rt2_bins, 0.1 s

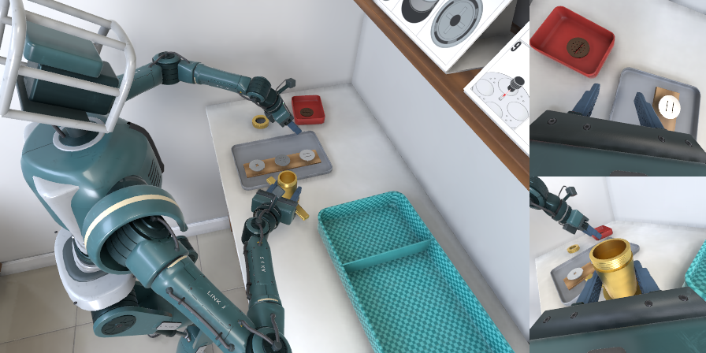R 454 -131 92, 80 54 -25, 56 -83 1, 53. L 642 116 61, 56 -12 -82, -22 -98 -1, 62. Base. Camera 65 -679 902, 33 57 -75, 86 -52 -2

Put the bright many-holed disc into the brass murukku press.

0 128 128 128 128 128 128 154 110 114 128 130 134 121 112 128 128 128
